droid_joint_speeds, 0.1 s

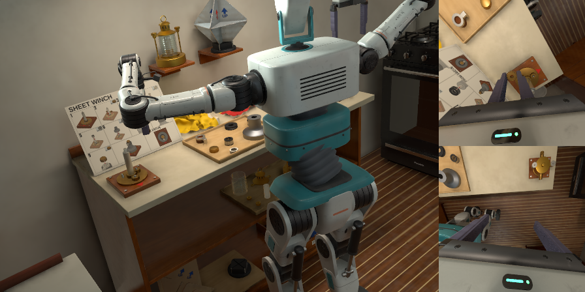R joints 7 120 24 104 -52 109 -155, 311 -402 1218, 0 0 -100, 0 -100 0, 128. L joints 91 81 -76 99 93 -105 -89, 398 475 1030, 0 0 -100, -96 28 0, 28. Torso joints 381. Base. Camera -1112 752 1648, 84 -31 -44, -40 -90 -13

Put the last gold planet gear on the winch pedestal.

[-0.01, 0.00, 0.00, 0.00, 0.00, 0.00, 0.00, 0.00, 0.01, 0.19, 0.12, -0.55, -0.16, -0.15, -0.76, 1.00, 0.000, 0.000, 0.000, 0.00]
